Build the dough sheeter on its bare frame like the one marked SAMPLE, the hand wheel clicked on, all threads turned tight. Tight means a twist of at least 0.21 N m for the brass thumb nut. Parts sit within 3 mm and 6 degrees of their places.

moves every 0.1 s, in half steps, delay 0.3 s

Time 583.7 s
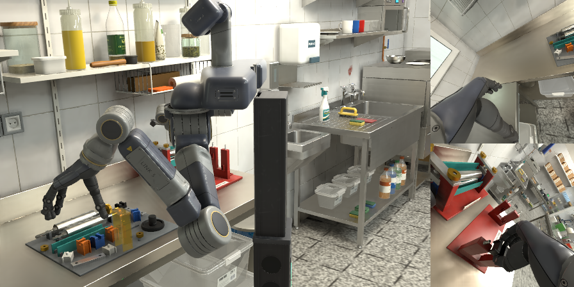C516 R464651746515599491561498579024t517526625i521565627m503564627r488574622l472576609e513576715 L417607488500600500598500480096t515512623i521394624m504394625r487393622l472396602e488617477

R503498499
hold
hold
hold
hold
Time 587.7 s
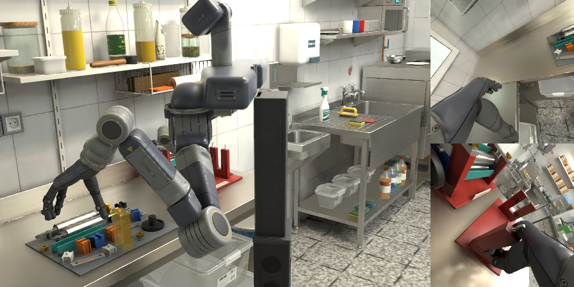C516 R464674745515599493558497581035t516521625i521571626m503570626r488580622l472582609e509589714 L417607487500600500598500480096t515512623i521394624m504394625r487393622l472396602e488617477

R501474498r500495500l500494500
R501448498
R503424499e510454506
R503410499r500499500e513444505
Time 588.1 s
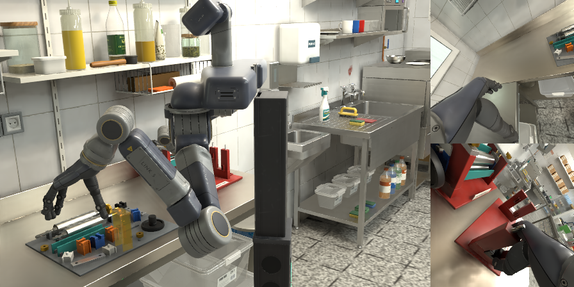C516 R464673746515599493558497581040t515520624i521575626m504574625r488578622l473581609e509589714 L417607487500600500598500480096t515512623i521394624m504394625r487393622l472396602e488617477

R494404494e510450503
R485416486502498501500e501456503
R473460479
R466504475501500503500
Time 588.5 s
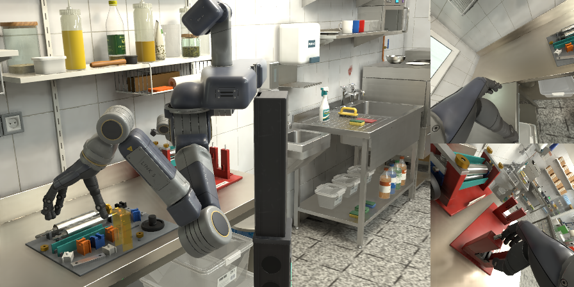C516 R464658746515599493558497581040t515520624i521575625m504574625r488575622l472577609e512580715 L417607487500600500598500480096t515512623i521394624m504394625r487393622l472396602e488617478

R475516483
hold
hold
hold
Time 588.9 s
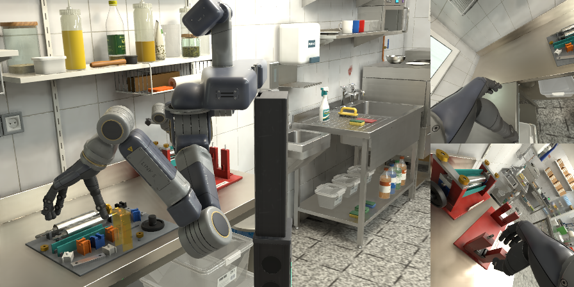C516 R458649742514599494558497582040t515520624i521575625m504574625r488574622l472577609e509576715 L418607487500600500598500480096t515512623i521394624m504394625r487393622l472396602e488617477

hold
hold
Rt499499500i499501500m500499499
Rt499492502i498509502m500490495r500495498l500498500
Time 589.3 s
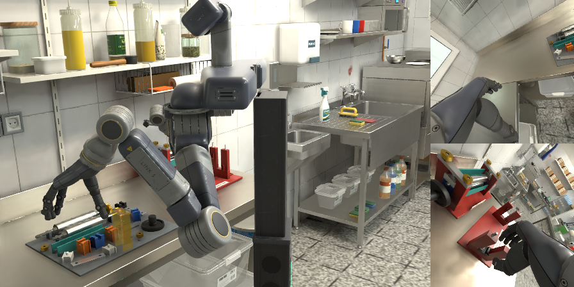C516 R457650741514599494558497582040t515520624i521575625m504574625r488574622l472577609e508576715 L418607487500600500598500480096t515512623i521394624m504394625r487393622l472396602e488617477

Rt499481502i496520501m501478480r500481487l503484496
Rt500474499i495526498m502472461r502469468l506467481
Rt501476497i496522496m502480456r502472454l507465460
Rm501491474r502485462l504480460
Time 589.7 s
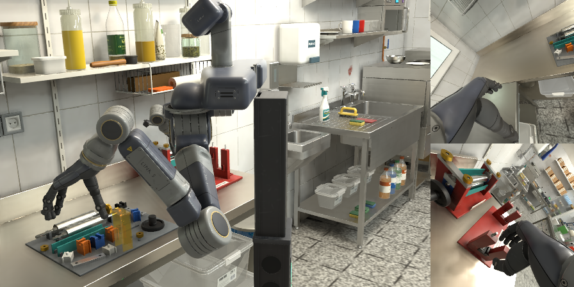C516 R457650741514599494558497582042t515518625i521577626m504572624r488573621l472576609e508577716 L417607487500600500598500480096t515512623i521394624m504394625r487393622l472396602e488617477

Ri499505499m500499488r501496480l501494473
Rm500500496l500500490
Rr500500498
R498496496t500504501i500490502r500501496l500501496
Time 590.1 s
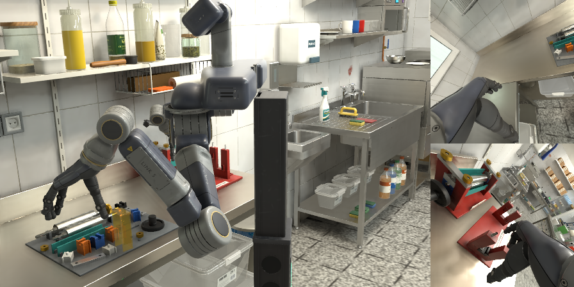C516 R457650741514599494558497582070t515489623i516605624m506543578r490540576l479538573e508576715 L418607487500600500598500480096t515512623i521394624m504394625r487393622l472396602e488617477

R480484486t500512502i500488502r500501496
R458474473501498503500t500512501i500487501
R435482457t500513500i500488500
R422498448502498504500t500510500i500489500e425508498
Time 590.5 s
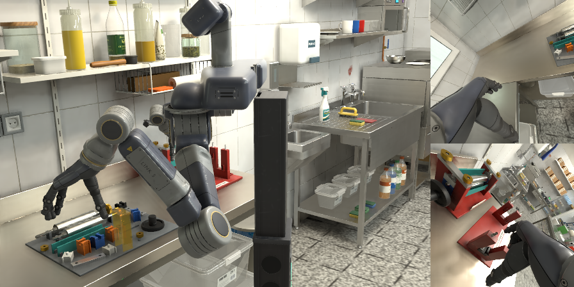C516 R456650741514599494558497582070t515488623i515604624m506543575r490539569l479538562e508576716 L417607487500600500598500480096t515512623i521394624m504394625r487393622l472396602e488617477

R417510445502498504500t500512500i500488500
R417516447501498505500t500513500i500488500
R419522448501498505500t500511500i500495500
R422528448503496506500t500508500i500495500
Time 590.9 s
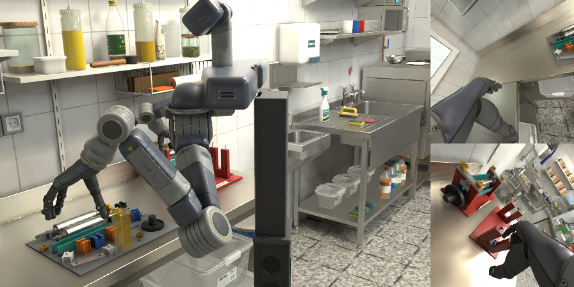C516 R443647733512599495557497582046t515504624i515586626m506543575r490540566l479539560e497577716 L418607487500600500598500480096t515512623i521394624m504394625r487393622l472396602e488617477

R422532448502496508500t500508499i501488498m500500499r500500499l500500499e421520473
R421534449502498508500t499500500i500497500r499500500
R422538450503498506500t500508499i500491499r500500499
R427544451501496505500t500499501i499505501r500500501
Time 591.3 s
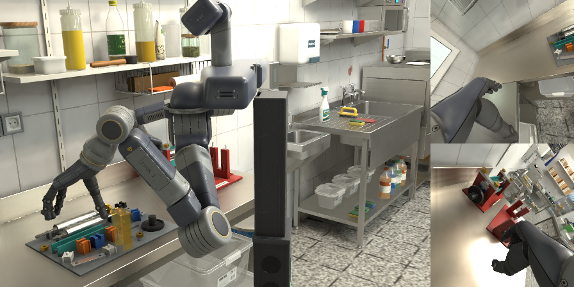C516 R425652722509600497555498583028t515517625i515577626m506543575r490540566l479539560e480583712 L417607487500600500598500480096t515512623i521394624m504394625r487393622l472396602e488617478

R429550454500496507500t500499500m500500501
R435556457500498507500l500500501
R445562463501498505500e444532445
R458566473502498504500e451528446
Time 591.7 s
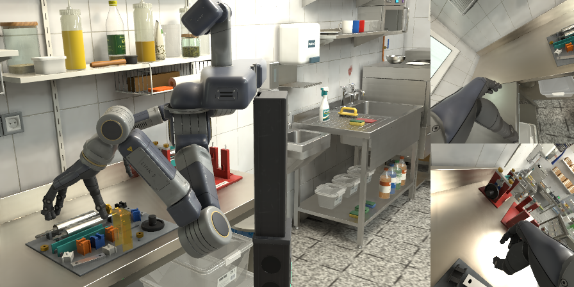C516 R407660711504600499554499584018t515523624i516569625m506543574r490540566l478539559e463588704 L417607487500600500598500480096t515512623i521394624m504394625r487393622l472396602e488617478

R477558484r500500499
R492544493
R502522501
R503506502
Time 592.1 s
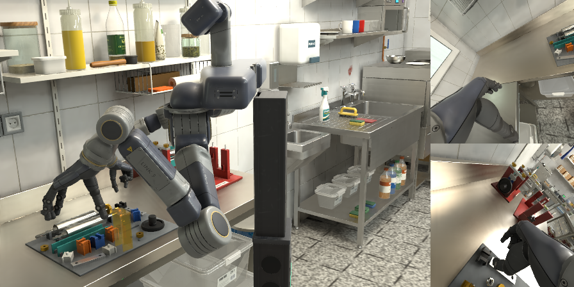C516 R394674703501600500552500585024t515519624i515574626m506543575r490540567l478539560e451595692 L417608487500600500598500480096t515512623i521394624m504394625r487393622l472396602e488617478

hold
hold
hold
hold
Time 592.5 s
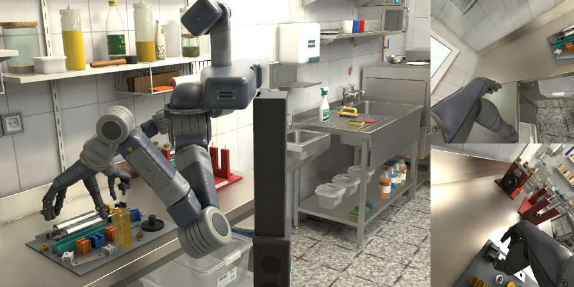C516 R393680703501600500552500585024t515519624i515574626m506543575r490540566l478539560e449599689 L417607487500600500598500480096t515512623i521394624m504394625r487393622l472396602e488617478

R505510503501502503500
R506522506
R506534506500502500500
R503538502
